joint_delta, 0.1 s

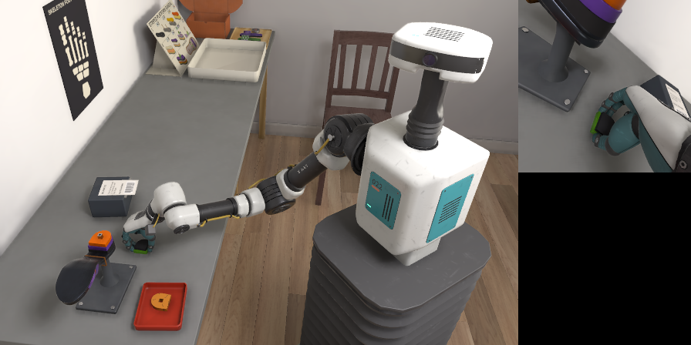R joints 14 31 91 6 -75 43, 493 -481 17, 0 0 -100, 74 -67 0, 34, tips 15 21 124, 24 70 125, 6 70 125, -10 41 62, -21 39 56. Torso joints 331. Base. Camera 688 455 979, -43 -67 -60, -85 53 2

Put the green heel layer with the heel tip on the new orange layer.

R506510517510478500485t504536487i498480494m500481493r500500497l501501499 B500500500
